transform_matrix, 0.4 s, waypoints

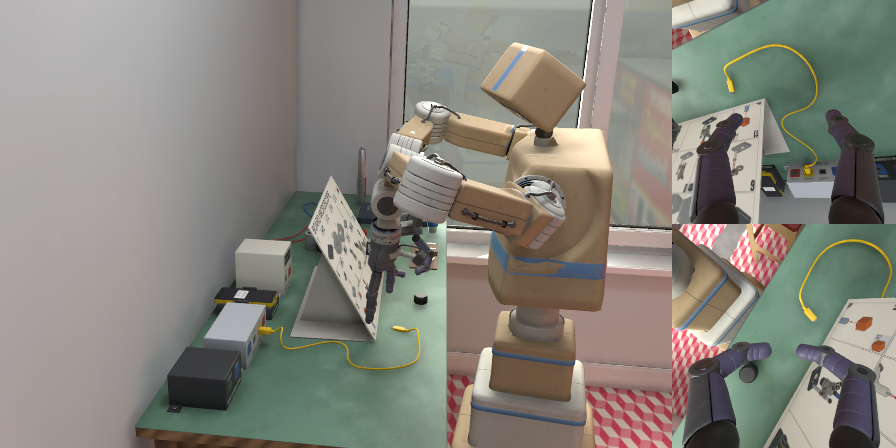R 297 53 103, -27 34 -90, 79 62 0, 25, tips 0 -21 130, 0 21 130. L 321 276 140, 7 -15 -99, 13 98 -14, 101, tips 0 59 150, 0 -59 151. Base. Camera 27 1638 785, 26 -91 -33, -96 -28 1
right matrix: -0.556 0.787 -0.267 0.297 0.709 0.617 0.341 0.053 0.433 0.000 -0.901 0.103; gripper: 0.025; thumb: 0.000 -0.021 0.130; index: 0.000 0.021 0.130
left matrix: -0.989 0.127 0.073 0.321 0.115 0.981 -0.153 0.276 -0.091 -0.143 -0.985 0.140; gripper: 0.101; thumb: 0.000 0.059 0.150; index: 0.000 -0.059 0.151
base: 0.000 0.000 0.000

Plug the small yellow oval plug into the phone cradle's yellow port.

right matrix: -0.556 0.787 -0.267 0.297 0.709 0.617 0.341 0.053 0.433 0.000 -0.901 0.104; index: 0.000 0.020 0.130
left gripper: 0.126; thumb: 0.000 0.074 0.146; index: 0.000 -0.074 0.147
